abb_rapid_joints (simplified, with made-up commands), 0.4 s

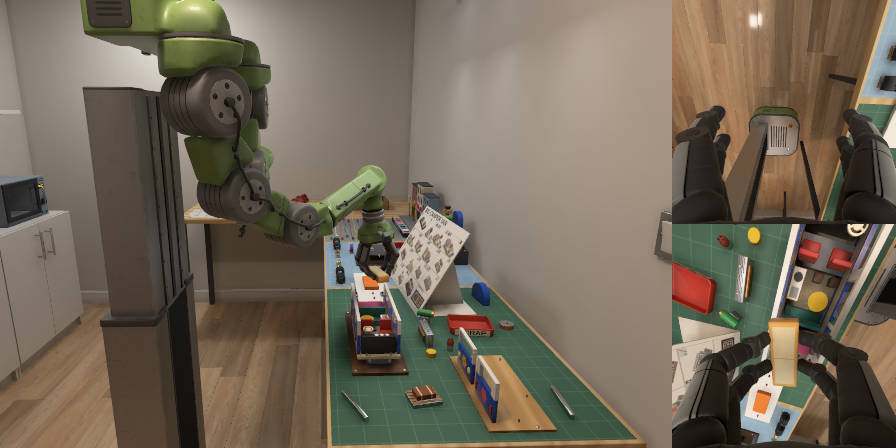R joints -50 17 31 58 132 125 -12, 431 197 983, 12 4 -99, -95 -29 -12, 27, tips 18 -21 146, 18 22 146, -18 21 146, -18 -21 146. L joints 92 -22 57 82 70 -159 158, 68 548 1006, 0 0 -100, 100 1 0, 126, tips 18 74 147, 18 -74 147, -18 -74 147, -18 74 147. Torso joints 841. Base. Camera 273 -978 1407, 3 97 -24, 100 -3 0
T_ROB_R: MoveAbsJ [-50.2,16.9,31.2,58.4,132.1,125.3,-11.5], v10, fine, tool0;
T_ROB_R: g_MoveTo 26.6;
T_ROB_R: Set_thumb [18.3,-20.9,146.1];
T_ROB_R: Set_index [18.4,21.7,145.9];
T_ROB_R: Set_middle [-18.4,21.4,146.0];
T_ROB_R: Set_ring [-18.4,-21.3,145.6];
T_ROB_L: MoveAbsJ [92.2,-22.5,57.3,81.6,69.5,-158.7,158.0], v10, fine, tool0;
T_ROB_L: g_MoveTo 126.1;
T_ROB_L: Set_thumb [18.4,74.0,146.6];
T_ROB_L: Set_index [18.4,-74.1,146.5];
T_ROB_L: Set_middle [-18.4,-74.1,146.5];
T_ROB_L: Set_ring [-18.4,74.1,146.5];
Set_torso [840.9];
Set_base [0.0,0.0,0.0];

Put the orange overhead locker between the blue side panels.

T_ROB_R: MoveAbsJ [-50.4,17.2,31.3,57.8,133.0,124.7,-15.7], v20, fine, tool0;
T_ROB_R: g_MoveTo 11.4;
T_ROB_R: Set_thumb [18.3,-6.9,141.0];
T_ROB_R: Set_index [18.4,1.8,138.9];
T_ROB_R: Set_middle [-18.4,2.3,139.0];
T_ROB_R: Set_ring [-18.4,-3.4,138.8];
Set_base [0.0,-0.1,0.0];
